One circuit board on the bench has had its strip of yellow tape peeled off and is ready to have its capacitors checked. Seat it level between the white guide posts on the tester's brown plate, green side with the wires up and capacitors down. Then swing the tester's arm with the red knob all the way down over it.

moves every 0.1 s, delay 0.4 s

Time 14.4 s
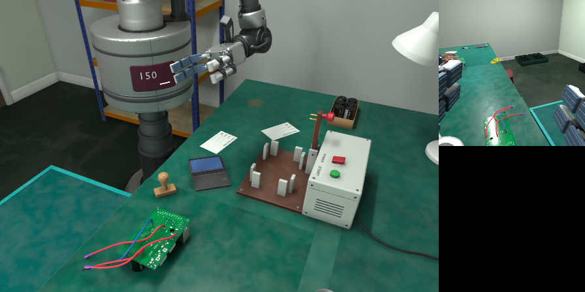C535 R483578438435507424429529564120e502496502

hold
R499502498501500500500
R498506494503499499500
R494513486506498498500
R491521478510497497500
R488528471514496497500
R486534465516496496500
R484538462518495495500
R484539461518494495500
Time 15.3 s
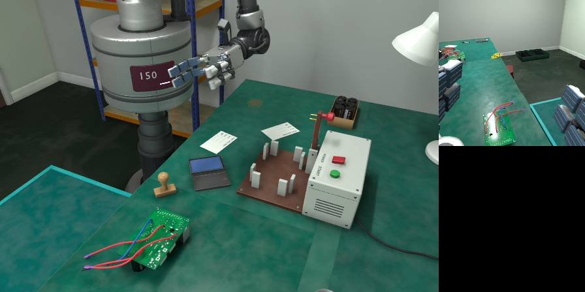C535 R483581436436511424428527564120e501496500

R484538462518494495500
R484539461518494494500
R485539462518493494500
R485541463517493494500
R485542465516492494500
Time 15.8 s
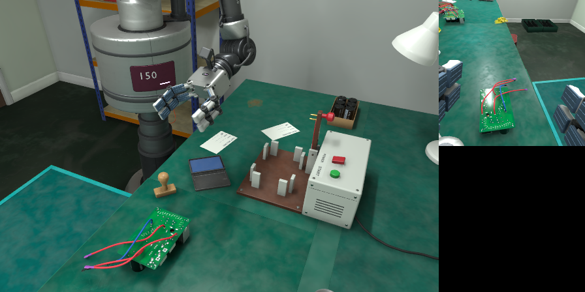C535 R475599417444537426424513564120e492498487

R486543465516492493500
R486544466516491493500
R488545468515491493500
R490543473513491493500
R492540478510492493500
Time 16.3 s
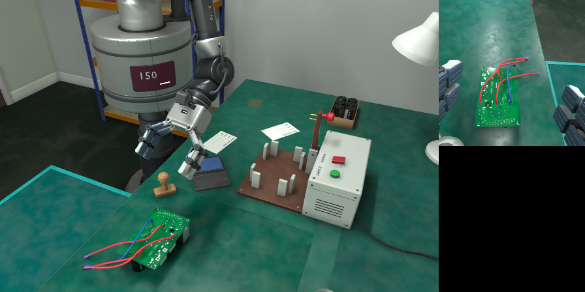C535 R467619399455562435419502558120e479505473

R494532484507494495500
R497522491505495496500
R499512495
hold
hold
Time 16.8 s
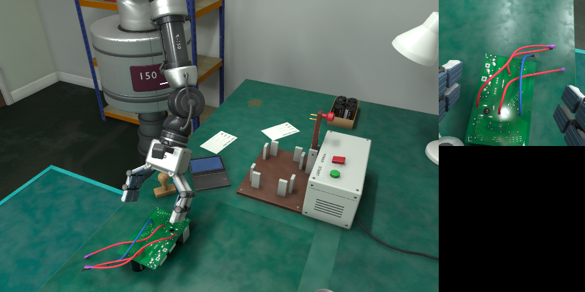C535 R462638386470578446412499547120e466518462

hold
R500504500
R500510500501500500500
R500520500
R500527500
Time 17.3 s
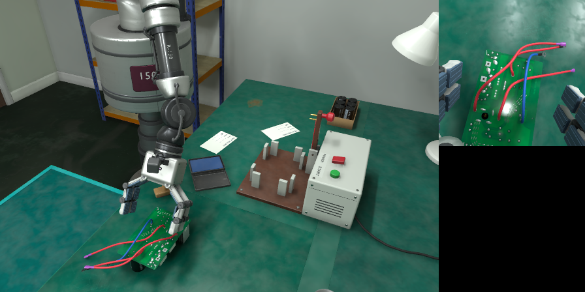C535 R461645383475582448410500543120e463523460

R500529501
R500525501
R500518500
R500512500
R500507500
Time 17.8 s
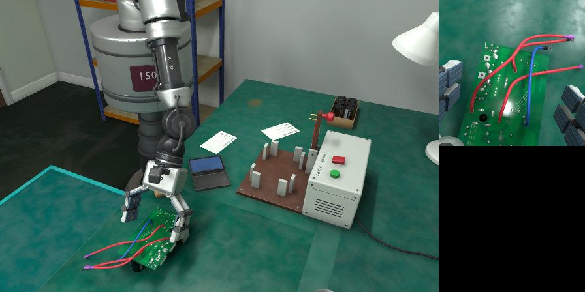C535 R461651383475582449410500544120e463530459

hold
hold
R500500500500500500476
hold
hold
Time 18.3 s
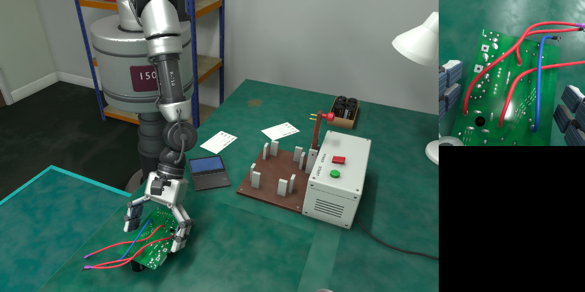C535 R461660384475582449410500544120e463538458

hold
hold
hold
hold
hold
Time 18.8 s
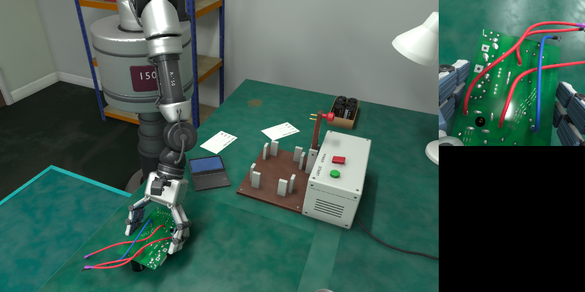C535 R461660383475582449410500544108e463538458

R500494500
R500487500
R502472501
R505460503
R512451509
R519451516
R530459525
